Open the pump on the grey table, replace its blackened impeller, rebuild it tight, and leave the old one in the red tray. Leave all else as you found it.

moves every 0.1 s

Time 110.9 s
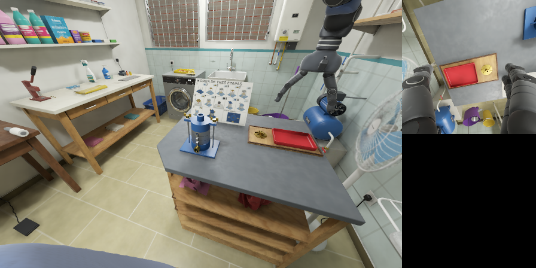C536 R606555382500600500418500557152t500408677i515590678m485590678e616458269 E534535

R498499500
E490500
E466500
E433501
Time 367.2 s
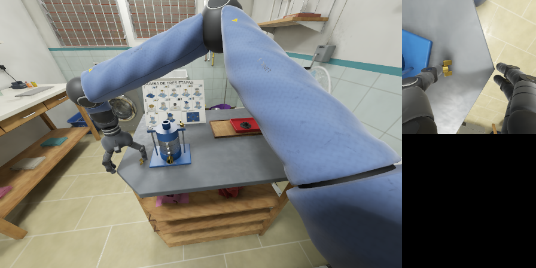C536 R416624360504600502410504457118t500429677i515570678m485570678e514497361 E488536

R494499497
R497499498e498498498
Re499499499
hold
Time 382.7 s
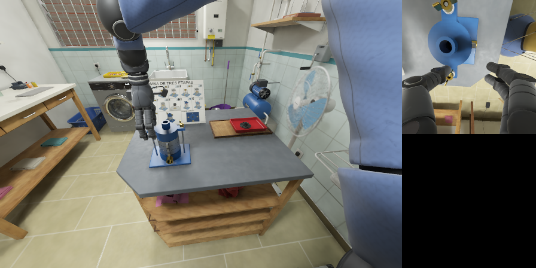C536 R451578363499600501512501401077t500449677i515548678m485548678e556458340 E488536

R486499480e489499498
R479500489e482500499
R475500498
R479500509
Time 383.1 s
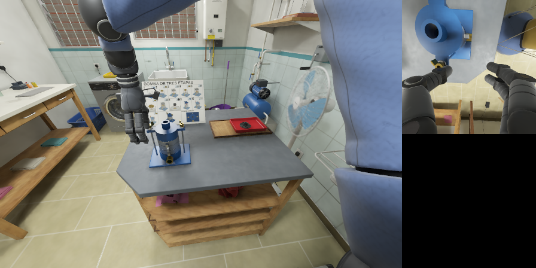C536 R444578358500600500512500401073t500452676i515548678m485548678e550457339 E488536

R486500517
R497499521
R507499521t500497500
R516499514t500496501
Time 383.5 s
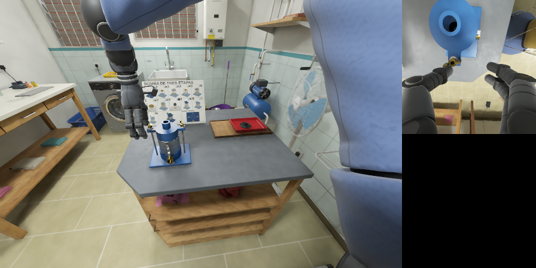C536 R443578366500600500512500401072t500453676i515548678m485548678e548459341 E488536

R521499505t500496501e518499500
R521499493t500497501
R516499484
R506499479
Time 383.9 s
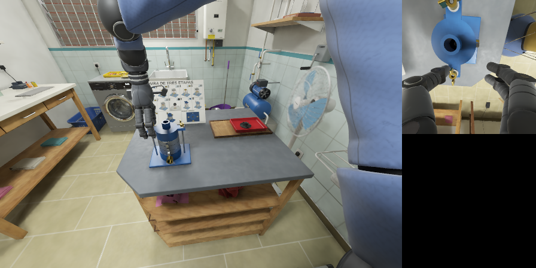C536 R450578366499600500513500401078t500448677i515548678m485548678e556458340 E488536

R497499477t500502500
R487500480t500504499
R479499487e482501500
R473500497t500504499e477502501
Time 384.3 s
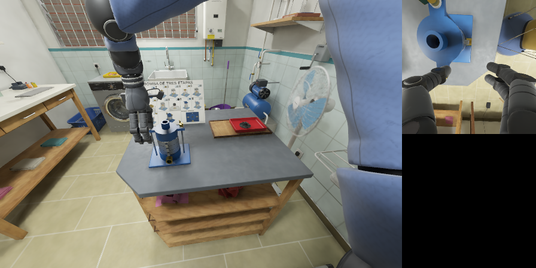C536 R447578358500600501511501401075t500450676i515548678m485548678e552457339 E488536

R475500508t500501500e478504503
R485500517e487505505
R497500522t500498501e496505505
R508499519t500497501e505503504
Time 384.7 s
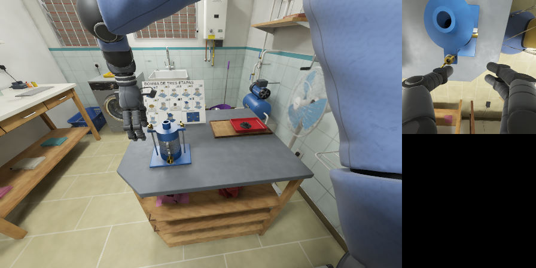C536 R441578364500600500512500401072t500454676i515548678m485548678e547458340 E488536

R515499514t500496501e513502503
R520499504e518500502
R521499495t500497500e520499500
R516498485
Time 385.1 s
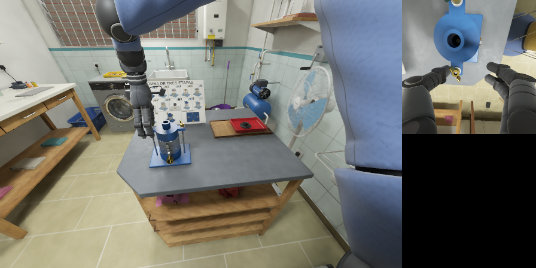C536 R449579367500600500513500401077t500449677i515548678m485548678e554458340 E488536

R508499478
R497499477t500502500
R487500480t500504500
R479499487t500505500
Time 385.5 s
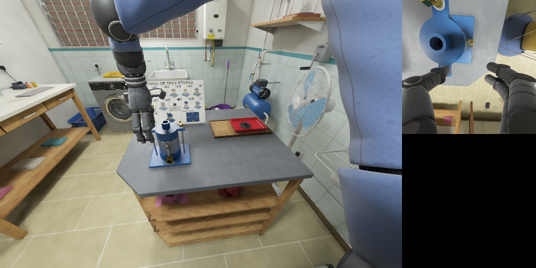C536 R450578359500600501511501401078t500447677i515548678m485548678e554457340 E488536

R473500496t500505500
R475501508e479504502
R484500516e485503502
R497499521t500497500e496504504
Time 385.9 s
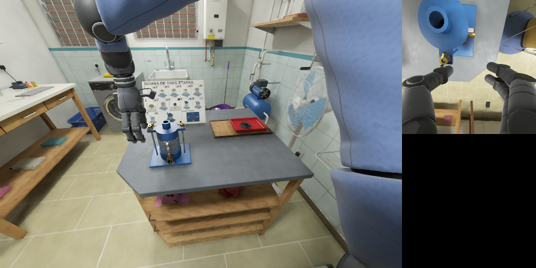C536 R441579362500600500512500401071t500454677i515548678m485548678e547458340 E488536

R507499521e505504505
R515499514t500496500e512502503
R520499506t500496500e518500502
R521499495e520499500
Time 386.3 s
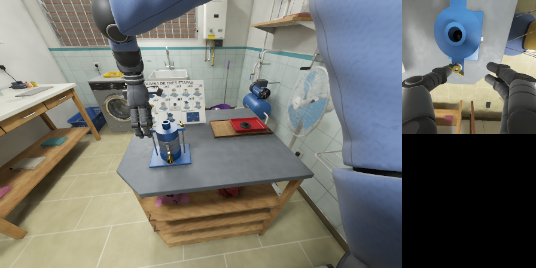C536 R447579368500600500513500401075t500450677i515548678m485548678e551458341 E488536

R517499485t500498500
R508499478
R498499476t500502500
R487500480t500504500
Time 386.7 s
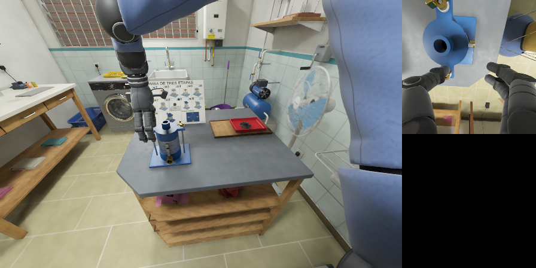C536 R451579361500600500512501401080t500446677i515548678m485548678e556457340 E488536

R479499487t500505500
R474500497t500504500
R475501508e479503502
R484500516e486503502
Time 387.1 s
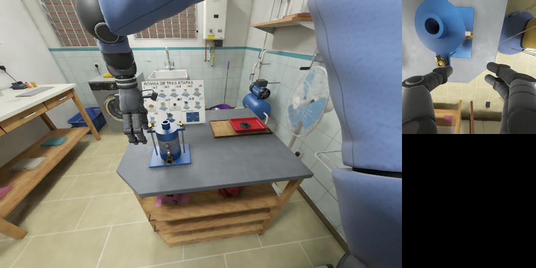C536 R442579359500600500511500401072t500453676i515548678m485548678e548458340 E488536

R494499520e494504503
R499499514t500497500
Rt500496500
Rt500496500
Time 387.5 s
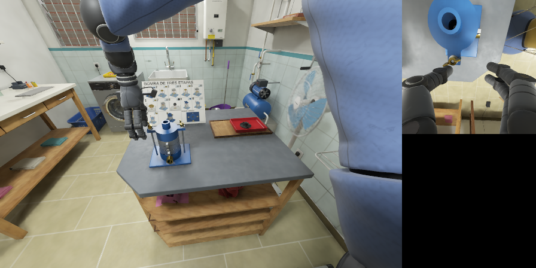C536 R441579365500600500512500401073t500453676i515548678m485548678e546458340 E488536

Rt500496500
R500499500
R504499504
R509499509
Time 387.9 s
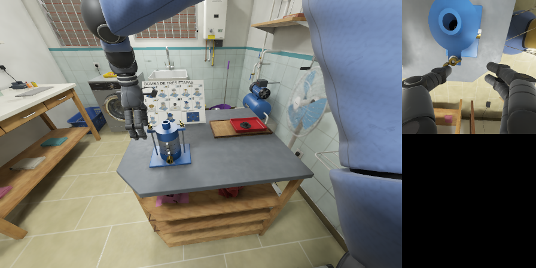C536 R442579366500600500512500401075t500450676i515548678m485548678e547459341 E488536

R514499508
R516499503
R516498496
R514498491
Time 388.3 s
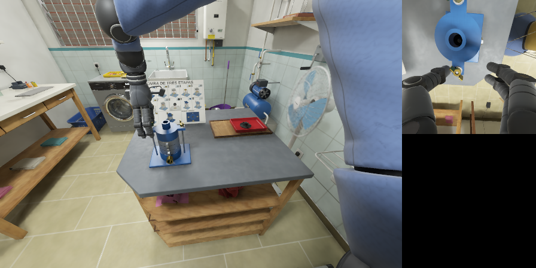C536 R448579368500600500513500401078t500448676i515548678m485548678e553459341 E488536

R509499490
R505499491t500502500
R502499491t500503500
R501499491t500504500e501498499
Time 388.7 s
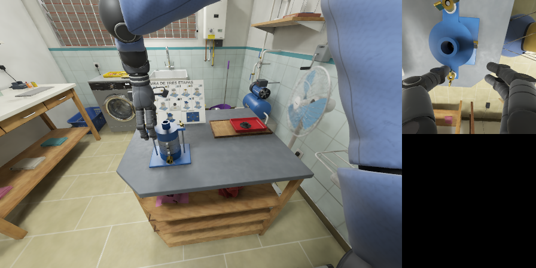C536 R451579365500600500512500401079t500446676i515548678m485548678e556458340 E488536

R500499490t500505500e500499499
R499499490t500506500
R498500490t500507500
R497499491t500508500
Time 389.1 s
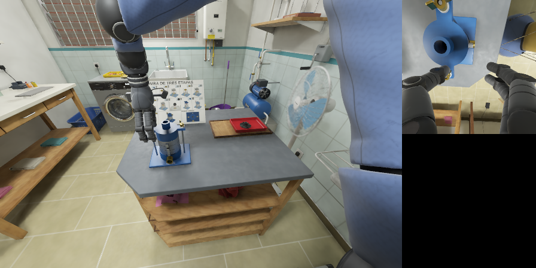C536 R451579362500600500512500401080t500446677i515548678m485548678e556457339 E488536

R497499493t500510500
hold
Rt500512500
Rt500512500
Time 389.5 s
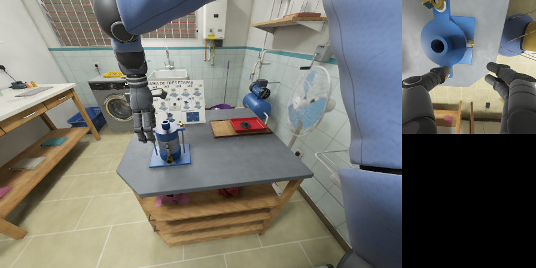C536 R451579360500600500511500401079t500447677i515548678m485548678e556457339 E488536

Rt500512499
Rt500512499
hold
hold
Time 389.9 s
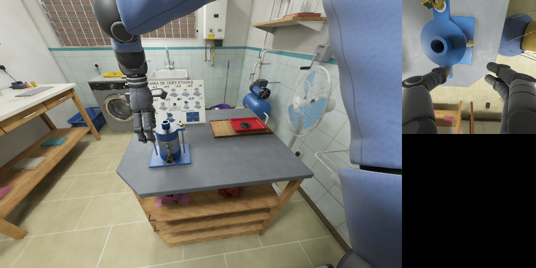C536 R451579360500600500511500401076t500450677i515548678m485548678e556457339 E488536

hold
Rt500510499
hold
R499497501t500501499i500508500m500508500
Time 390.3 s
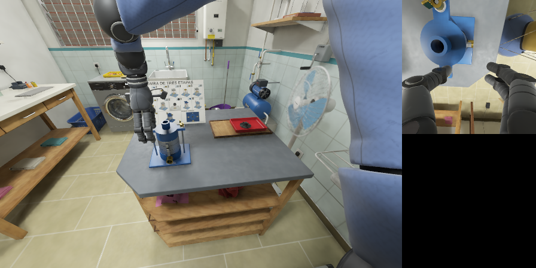C536 R451579360500600500511500401075t500451677i515548678m485548678e556457339 E488536

R501494508t500489500i500517500m500517500
R501490510t500480500i500521500m500521500
R501488506t500478500
R500482500e502492492
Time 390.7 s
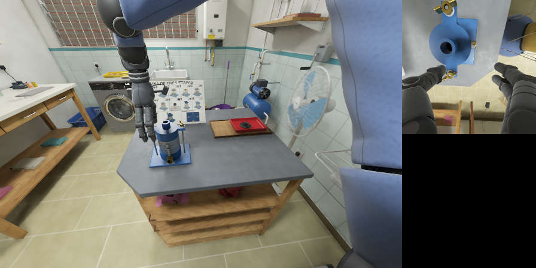C536 R452576364500600500512500401110t500435677i515568678m485568678e557457339 E488536

R500470498e502487485
R502462491e506484482
R506462479t500499500e512484480
R509466470e515485480
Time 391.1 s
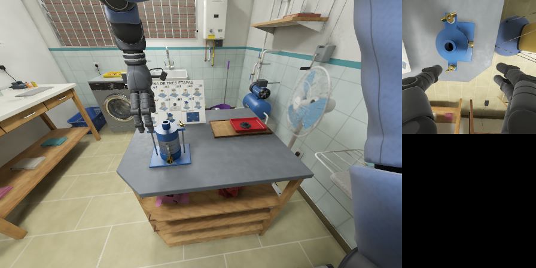C536 R453561360499600500512500401119t500429677i515570678m485570678e561450331 E488536

R511472465e517487482
R510478466e516490485
R509483472e513493488
R506488479
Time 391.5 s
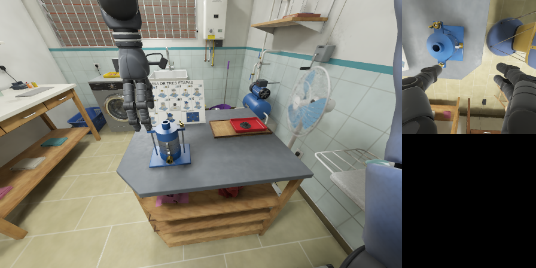C536 R458551347499600501512501401119t500428677i515570678m485570678e568444323 E488536

R503492486
R501496492
R500497496
hold
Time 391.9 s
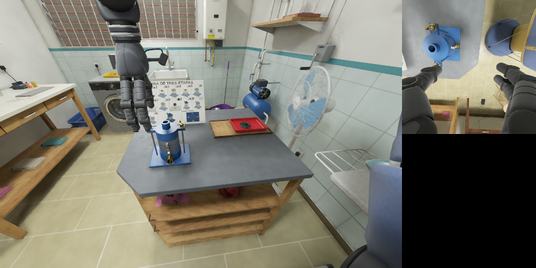C536 R459549343500600500512500401119t500428677i515570678m485570678e570444322 E488536

hold
hold
hold
hold
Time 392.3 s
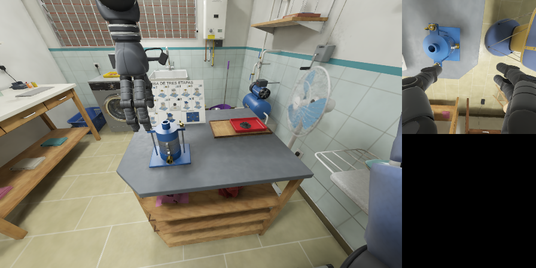C536 R459549343500600500512500401119t500428677i515570678m485570678e570444322 E488536

hold
hold
hold
hold
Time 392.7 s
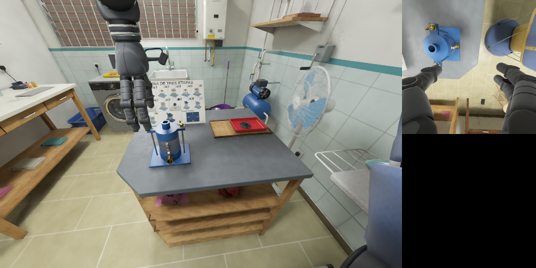C536 R459549343500600500512500401119t500428677i515570678m485570678e570444322 E488536

done
